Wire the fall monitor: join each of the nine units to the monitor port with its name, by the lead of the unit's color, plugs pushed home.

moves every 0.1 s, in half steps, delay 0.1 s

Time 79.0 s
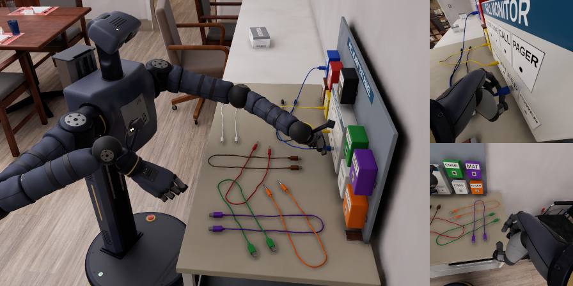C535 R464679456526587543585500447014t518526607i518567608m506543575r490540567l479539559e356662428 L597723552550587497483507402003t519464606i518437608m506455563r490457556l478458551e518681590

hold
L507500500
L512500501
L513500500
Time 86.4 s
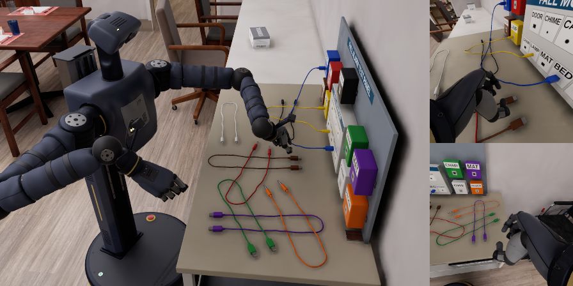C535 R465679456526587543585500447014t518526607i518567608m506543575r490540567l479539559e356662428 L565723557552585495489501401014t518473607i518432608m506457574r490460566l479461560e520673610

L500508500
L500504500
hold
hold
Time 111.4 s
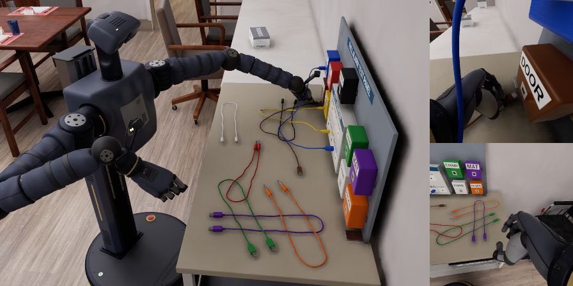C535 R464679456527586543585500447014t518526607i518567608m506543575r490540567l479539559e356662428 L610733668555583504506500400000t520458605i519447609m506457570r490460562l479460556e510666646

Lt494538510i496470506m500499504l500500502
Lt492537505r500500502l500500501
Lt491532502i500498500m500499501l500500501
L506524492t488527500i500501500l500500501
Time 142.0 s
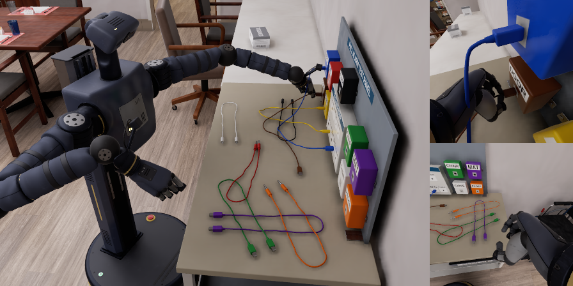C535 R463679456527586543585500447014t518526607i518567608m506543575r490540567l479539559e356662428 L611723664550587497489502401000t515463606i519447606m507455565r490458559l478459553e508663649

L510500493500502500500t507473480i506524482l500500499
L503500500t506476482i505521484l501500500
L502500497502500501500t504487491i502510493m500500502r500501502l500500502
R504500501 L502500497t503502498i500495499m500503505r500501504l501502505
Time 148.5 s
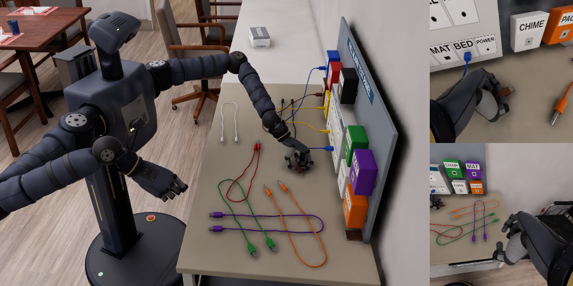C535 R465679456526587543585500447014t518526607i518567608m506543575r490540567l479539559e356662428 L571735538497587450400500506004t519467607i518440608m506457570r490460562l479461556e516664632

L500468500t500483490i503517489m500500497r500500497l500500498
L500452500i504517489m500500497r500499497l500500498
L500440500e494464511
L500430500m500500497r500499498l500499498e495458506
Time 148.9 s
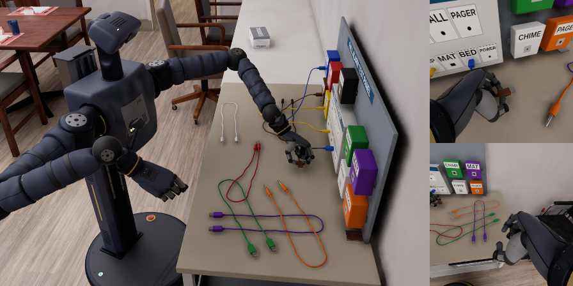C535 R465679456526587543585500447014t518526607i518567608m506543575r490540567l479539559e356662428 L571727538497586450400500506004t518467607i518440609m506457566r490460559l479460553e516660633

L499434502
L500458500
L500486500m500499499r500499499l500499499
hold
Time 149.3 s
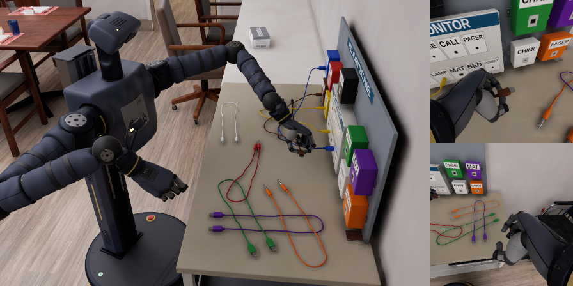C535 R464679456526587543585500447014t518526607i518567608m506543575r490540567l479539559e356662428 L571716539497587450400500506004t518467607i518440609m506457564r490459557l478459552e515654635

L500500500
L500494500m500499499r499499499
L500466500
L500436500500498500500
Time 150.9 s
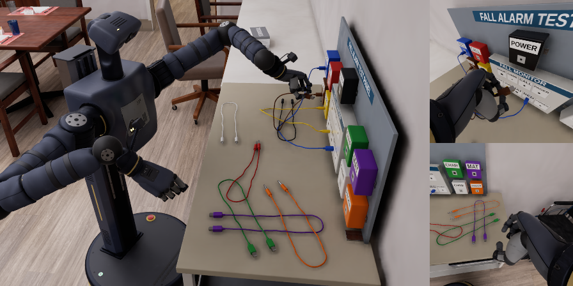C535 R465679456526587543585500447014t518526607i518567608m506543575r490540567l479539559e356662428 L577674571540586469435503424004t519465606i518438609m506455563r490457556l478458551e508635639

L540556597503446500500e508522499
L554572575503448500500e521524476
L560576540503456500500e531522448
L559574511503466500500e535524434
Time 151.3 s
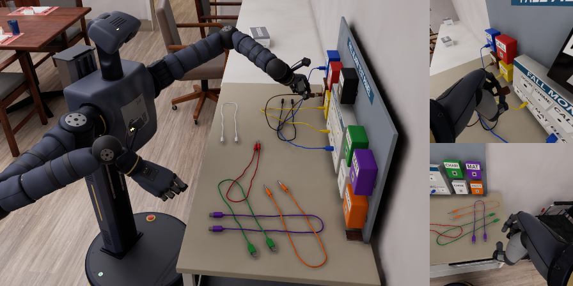C535 R465679456526587542585500447014t518526607i518567608m506543575r490540567l479539559e356662428 L587687591550586488470504405003t519464606i518437608m506455563r490457556l478458551e510639640

L548560496501480498500e527524443
L535546494e518520463
L521528498
L510514500t504472477i509534472
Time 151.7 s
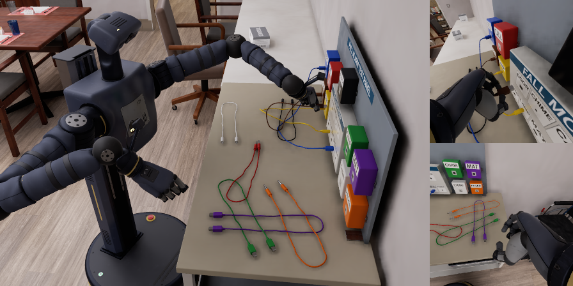C535 R465679456526587543585500447014t518526607i518567608m506543575r490540567l479539559e356662428 L596699591551586495482505402003t519464606i518437608m506455563r490457556l478458551e516644628

L506506499t503475481i508532476m500500499r500499498l500499499
Lt502478485i507529480m500499497l500499498
Lt501482488i506526483r500499498
Lt501486491i505522487m500499499
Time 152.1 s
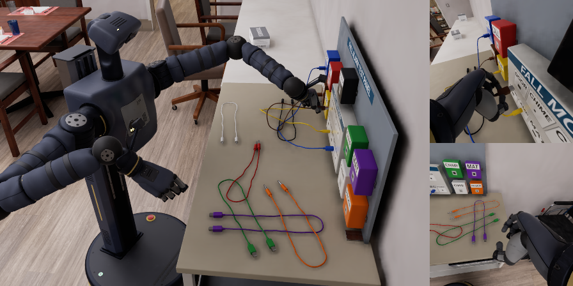C535 R465679456526587543585500447014t518526607i518567608m506543575r490540567l479539559e356662428 L597700591551586494482504402004t519465607i518438609m506454561r490456555l478458550e516645627

Li505521488m500500501l500500501
Li504519488m500501502r500500501
L501500498
L507498498500504503500
L512498494499508504500
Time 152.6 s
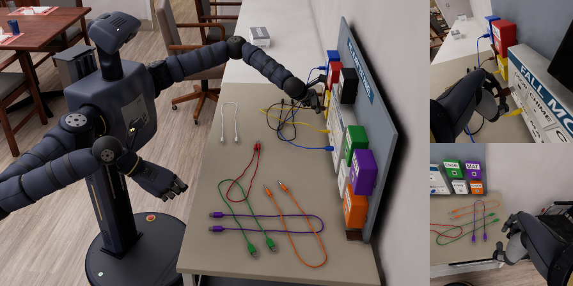C535 R465679456526587543585500447014t518526607i518567608m506543575r490540567l479539559e356662428 L598700591551586494482504402005t519467607i518440609m506455562r490456555l477457550e516645627

L514498495
L510500497
L508500499
L507498498
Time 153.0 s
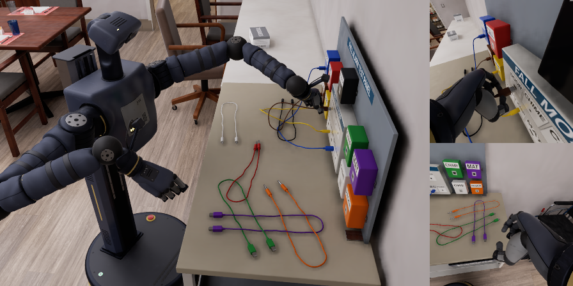C535 R465679456526587543585500447014t518526607i518567608m506543575r490540567l479539559e356662428 L600700590549587492478504402005t519467607i518440609m506455562r490456555l477457550e517646626

L507498498
L506498499
L508500499t502479488i505522485m500500501l501501501
L510500497t502476485i505524482
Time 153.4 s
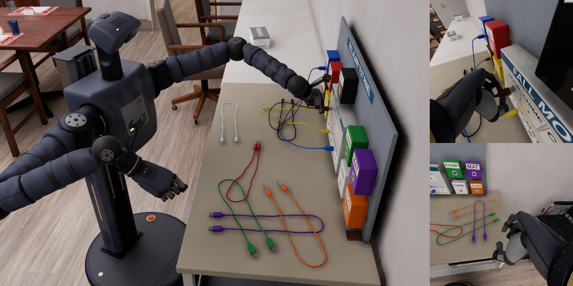C535 R464679456526587543585500447014t518526607i518567608m506543575r490540567l479539559e356662428 L601700590549587492478504402005t519467607i518440609m506455562r490456555l477457550e517646625

Lt504473482i507527479
Lt505471479i508529475
Lt506468475i509531471
Lt506467474i509532470
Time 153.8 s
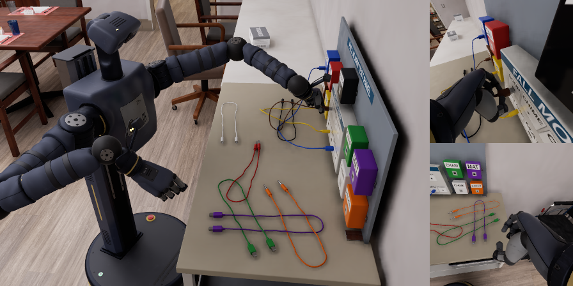C535 R464679456527587543585500447014t518526607i518567608m506543575r490540567l479539559e356662428 L601700590549587493478504402005t517467607i518440609m506455563r490456555l478458551e517646625

hold
hold
hold
hold
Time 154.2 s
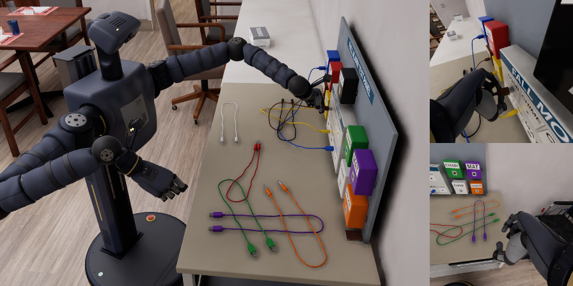C535 R464679456526587543585500447014t518526607i518567608m506543575r490540567l479539559e356662428 L601700590549587492478504402003t516463606i517436609m506455563r490456555l478458551e517646624

L497500500
L489500504
L484500505t506472477i509535472
L485498504t504476480i508533476m500500499r500500499l500499499
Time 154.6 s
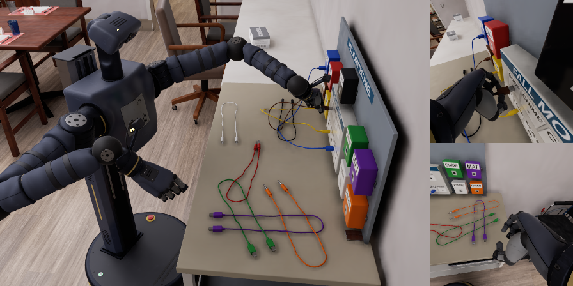C535 R465679456526587543585500447014t518526607i518567608m506543575r490540567l479539559e356662428 L601700590549587492478504403003t518463606i518436609m506455563r490456555l478458551e517646626

L488498503t503479484i507530481m500499497r500499498l500499498
L489500502t502482487i506527484
Lt501486490i505523488m500500499
Li504521488m500500501r499500500l501500501
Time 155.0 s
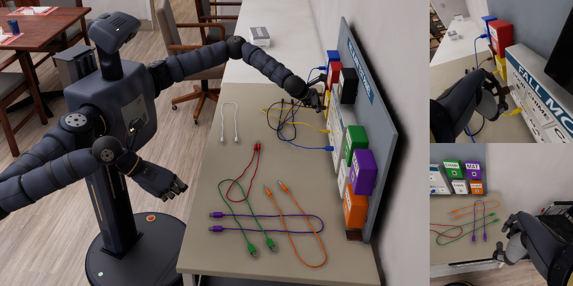C535 R464679456526587543585500447014t518526607i518567608m506543575r490540567l479539559e356662428 L598700590549587492478504402004t519465607i518438609m506454560r490456554l478457549e516646628

hold
Lm500500502r500500501
hold
hold
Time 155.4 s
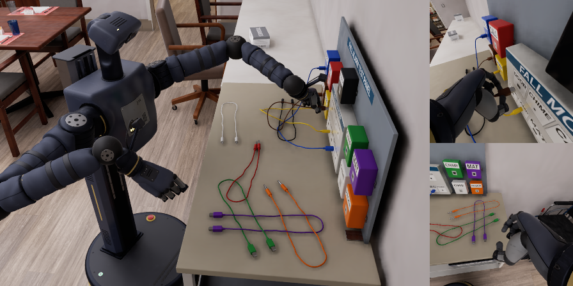C535 R465679456526587543585500447014t518526607i518567608m506543575r490540567l479539559e356662428 L597700590549587492478504402005t519467607i519440609m506454561r490456555l478457550e516646628

hold
hold
hold
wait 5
L504498498500490500500
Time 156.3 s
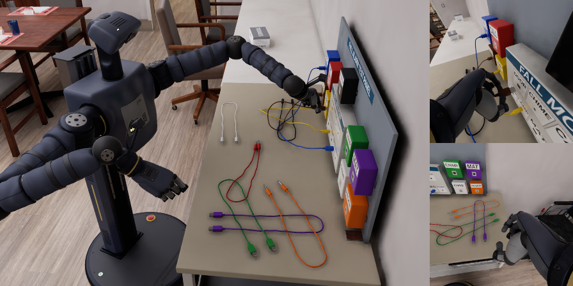C535 R465679456526587543585500447014t518526607i518567608m506543575r490540567l479539559e356662428 L597700590549587492478504402005t519467607i519440609m506454562r490456555l478457550e516646628

L510498497500480500500
L512500497
L512500497
L510500500500498500500
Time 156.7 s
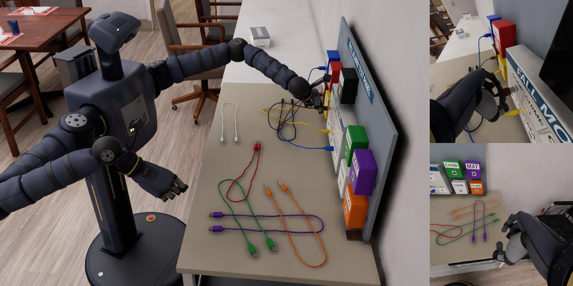C535 R465679456526587543585500447014t518526607i518567608m506543575r490540567l479539559e356662428 L600700590550587497487504401005t519467607i519440609m506454562r490456555l478457550e517646623

L507500500
L506500499
L506498499
L506498499
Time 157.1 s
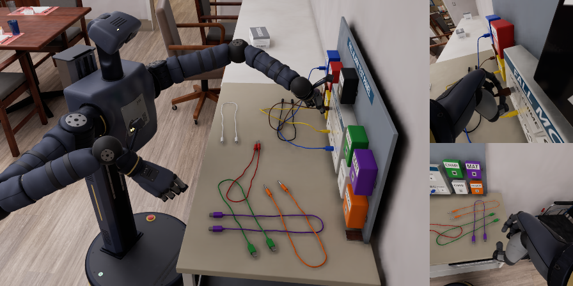C535 R465679456526587543585500447014t518526607i518567608m506543575r490540567l479539559e356662428 L601700590550587497488504401005t519467607i519440609m506454562r490456555l478457550e518647621

L506500499
Lt501481489i503521487m500501500r500501501l500501501
Lt502478486i504524484
L503498500t503475483i505526480
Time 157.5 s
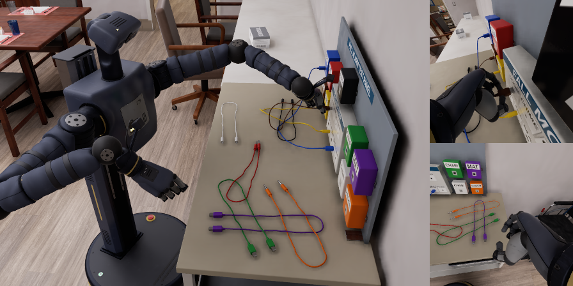C535 R464679456526587543585500447014t518526607i518567608m506543575r490540567l479539559e356662428 L602700590550587497488504401005t518467607i519440609m506455562r490457556l478458551e518647621

Lt503472480i506528477
Lt504469476i507530473
Lt505467473i508532470
L503500500
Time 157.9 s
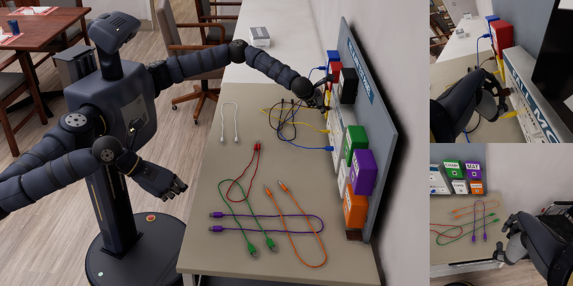C535 R464679456526587543585500447014t518526607i518567608m506543575r490540567l479539559e356662428 L602700590550587497488504401004t517466607i518439609m506455562r490457556l478458551e518647621

L506500499t505470475i508533471e500494493
L508500499t505474480i507532476r500499499l500499499
L511500498t505474480i507533475
L510502497t506472476i508535471l501500500
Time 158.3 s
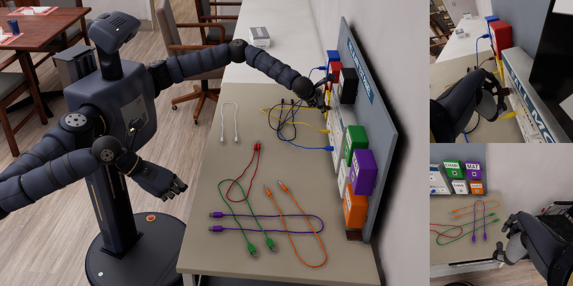C535 R464679456526587543585500447014t518526607i518567608m506543575r490540567l479539559e356662428 L603700590550587497488504401003t516463606i518436609m506455562r490457556l478458551e518646620

L504500498t507470475i509535470
L500500500t507471476i508534472r500501500
L499502502t506477484i507530479m500500503r500502502l500501501
L499502502t503493496i502515492m500501506r500504504l501502505
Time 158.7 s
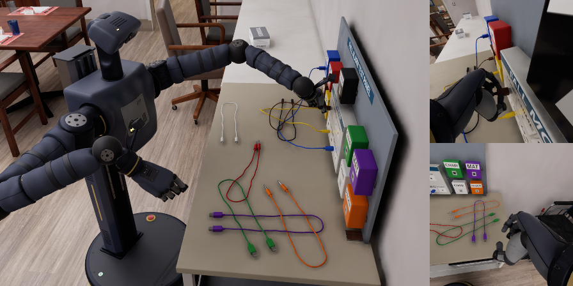C535 R465679456526587543585500447014t518526607i518567608m506543575r490540567l479539559e356662428 L603700590550587497488504401002t516463606i518436609m506455562r490457556l478458551e518647619

Lt502505501i500502498m500501510r500501506l500501505
Lt501506501i500499499m500501508r500501508l501502507
Lt501505500i500498499m500500506
L498500499m500500502r500501504
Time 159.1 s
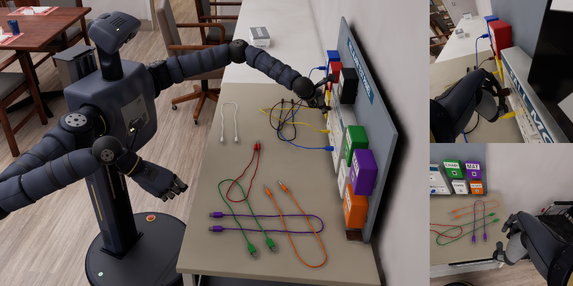C535 R465679456526587543585500447014t518526607i518567608m506543575r490540567l479539559e356662428 L603700590550587497488504401007t517469607i518437608m506457573r490460563l479461558e518647620

L487500500t500501500m500500501l500500501
L478500503t500499500
L474500505
L478500503
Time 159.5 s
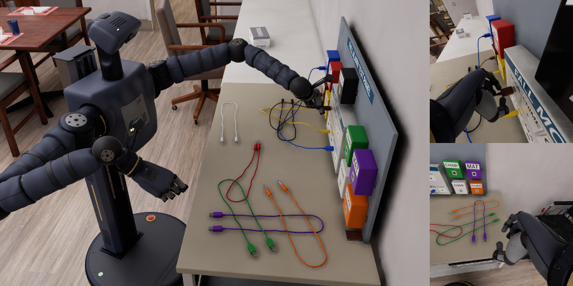C535 R465679456526587543585500447014t518526607i518567608m506543575r490540567l479539559e356662428 L600700590550587497488504401009t518470607i518436608m506457574r490460566l479461560e518646622

L486500502
hold
hold
Lt500496500i500504500
Li500505500
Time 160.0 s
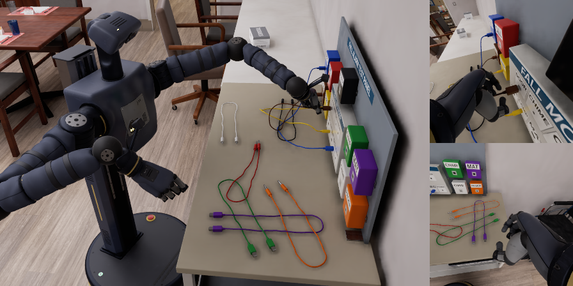C535 R465679456526587543585500447014t518526607i518567608m506543575r490540567l479539559e356662428 L597700590550587497488504401008t518470606i518436608m506457574r490460566l479461560e517646624

Lt500496500
Li501505500
Li501505500
Lt500498500i501505500
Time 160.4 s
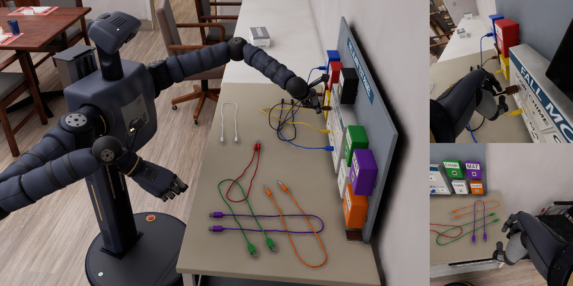C535 R465679456526587543585500447014t518526607i518567608m506543575r490540567l479539559e356662428 L597700590550587497488504401001t518465607i518441608m506457574r490460566l479461560e517646624

Lt500498500i500505500
Lt500497500i500505500
Lt500497500i501505499
Lt500496500i500500499
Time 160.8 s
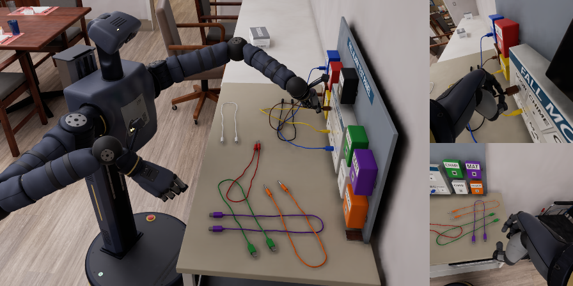C535 R465679456526587543585500447014t518526607i518567608m506543575r490540567l479539559e356662428 L597700590550587497488504401000t518463607i519447608m506457574r490460566l479461560e517646624

Lt500495499
Lt501496497i501505497
L501500498i501507497m500500499r500499499l500500499
L506500499m500500498r500499498l500499498
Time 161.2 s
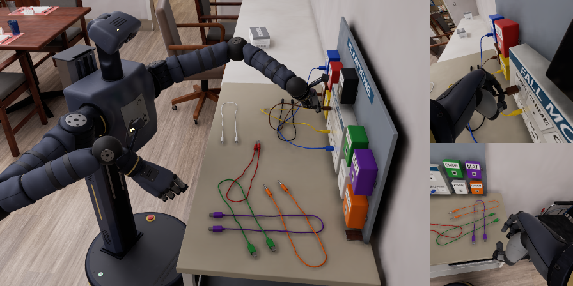C535 R465679456526587543585500447014t518526607i518567608m506543575r490540567l479539559e356662428 L597700590550587497488504401000t517461607i519446608m506457574r490460566l479461560e517646624

L511500498t500496497m500500497r500500498
L514500498t500495497i501506497r500500498l500499498
L517502498t501494497m500500498r500500498
L517504498t502493497i501507496
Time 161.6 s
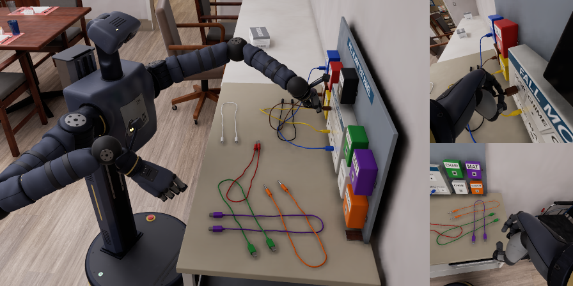C535 R464679456527586543585500447014t518526607i518567608m506543575r490540567l479539559e356662428 L598700590550587497488504401000t516463606i519448608m506457571r490460564l478460557e517646623

L518504496i502508496l501500499
L520504497t504492497i502508495
L518504496i502509494
L519502494t503491497
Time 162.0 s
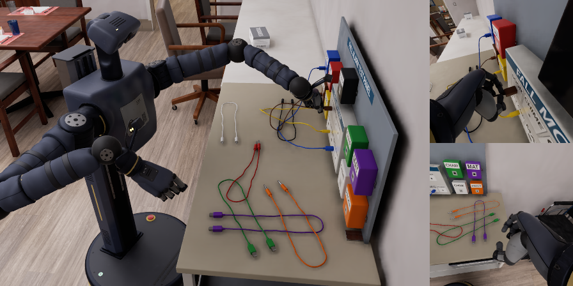C535 R464679456527586543585500447014t518526607i518567608m506543575r490540567l479539559e356662428 L600700591549587498488504401000t515462605i522447609m506457570r491460562l479460556e518647622

L522504494i500511493
L518506496500502500500t505491496m500500499
hold
L521504496t505489496i502512493r499499499
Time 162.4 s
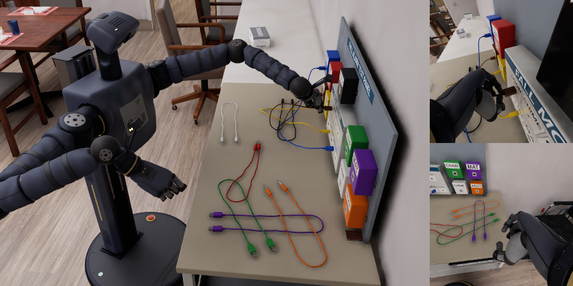C535 R464679456527586543585500447014t518526607i518567608m506543575r490540567l479539559e356662428 L601700590550587497488504401000t514462604i520447608m506457570r491460562l479460556e518647621

Lt505489495i502513492
hold
Lt506488495i503514492l500500499
L518504496
L510502497500500500500t506487494i503515491m500499499r500500499
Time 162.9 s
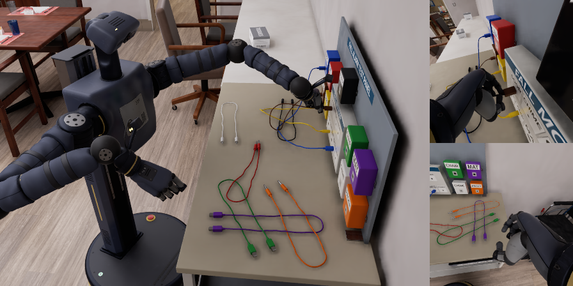C535 R464679456527586543585500447014t518526607i518567608m506543575r490540567l479539559e356662428 L601700590550587497488504401000t513461604i519447608m506457569r490459561l479460556e518647621

L500500500
L500500500t505492496i502509493m500500501r500500501l500500501
Lt504502501i500497498m500500502r500501503l500500502e501494496
Lt504508502i499489499m500500505r500501505
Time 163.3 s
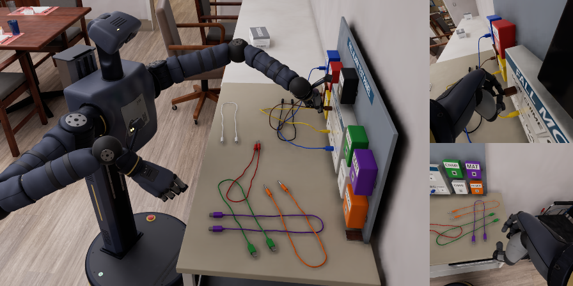C535 R464679456526587543585500447014t518526607i518567608m506543575r490540567l479539559e356662428 L600700590550587497488504401000t514461605i520447608m506456569r490459562l478460556e518647622

Lt503510503i498488500m500500505r500501503l500500502
L502502501t502508501r500500502l500500502
R502500501 Lt500503500i499497500
hold
